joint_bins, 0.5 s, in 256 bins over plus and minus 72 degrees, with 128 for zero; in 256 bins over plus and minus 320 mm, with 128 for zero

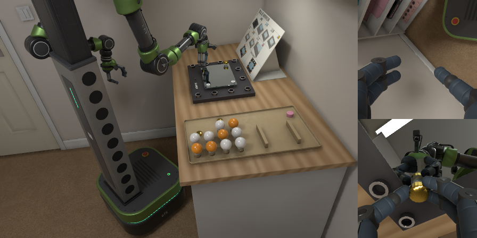R joints -11 7 93 12 -62 162, 560 -104 865, -1 0 -100, -89 -46 1, 16, tips 0 -17 144, 12 15 146, -12 17 146. L joints -1 -51 132 0 -97 1, 164 220 842, 39 0 -92, -92 0 -39, 46, tips 0 32 145, 12 -31 147, -12 -30 147. Torso joints 692. Base. Camera -439 -1171 1594, 46 65 -61, 75 -65 -12

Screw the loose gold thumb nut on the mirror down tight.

137 137 117 171 94 45 50 128 123 129 128 132 129 128 133 129 128 128 128 128 128 128 92 128 128 128 128 128 128 128 128 128 128 128 128 128
